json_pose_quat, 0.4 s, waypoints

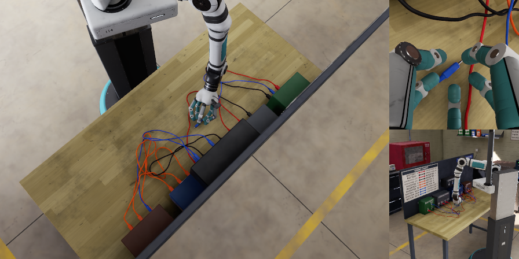R 484 200 45, 55 -48 -69, -79 -57 -23, 41, tips 0 -29 147, 27 -9 146, 16 23 147, -17 23 147, -27 -9 146. Base. Camera 894 -44 1351, -27 15 -95, 37 93 4
{"arm": {"position": [0.484, 0.200, 0.045], "rotation": [0.078, 0.797, -0.456, 0.389], "gripper": 0.041, "thumb": [0.000, -0.029, 0.147], "index": [0.027, -0.009, 0.146], "middle": [0.016, 0.023, 0.147], "ring": [-0.017, 0.023, 0.147], "little": [-0.027, -0.009, 0.146]}, "base": [0.000, 0.000, 0.000]}

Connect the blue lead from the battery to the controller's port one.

{"arm": {"position": [0.490, 0.187, 0.041], "rotation": [0.151, 0.681, -0.636, 0.331], "thumb": [0.000, -0.028, 0.147], "index": [0.027, -0.009, 0.147], "middle": [0.016, 0.022, 0.147], "ring": [-0.017, 0.024, 0.147], "little": [-0.028, -0.009, 0.147]}}
